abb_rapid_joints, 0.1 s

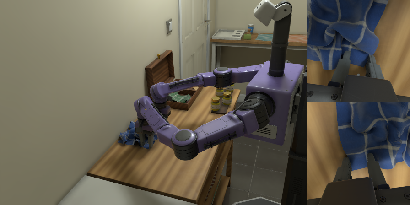R joints 86 -23 88 27 -59 -104 -15, 562 135 816, 1 1 -100, 99 15 1, 33. L joints 69 55 111 92 -64 -114 -12, 544 300 815, 1 0 -100, -100 -10 -1, 33. Torso joints 649. Base. Camera -166 1277 1642, 50 -74 -45, -85 -53 -7
T_ROB_R: MoveAbsJ [85.9,-23.2,88.2,27.2,-59.4,-103.7,-15.4], vmax, fine, tool0;
T_ROB_R: g_MoveTo 32.7;
T_ROB_L: MoveAbsJ [69.4,54.9,110.6,92.4,-64.3,-114.3,-11.8], vmax, fine, tool0;
T_ROB_L: g_MoveTo 32.7;
Set_torso [648.9];
Set_base [0.0,0.0,0.0];

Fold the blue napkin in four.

T_ROB_R: MoveAbsJ [85.5,-23.6,87.9,26.5,-59.7,-103.2,-16.0], vmax, fine, tool0;
T_ROB_L: MoveAbsJ [68.9,54.7,110.4,92.2,-65.0,-113.5,-12.3], vmax, fine, tool0;
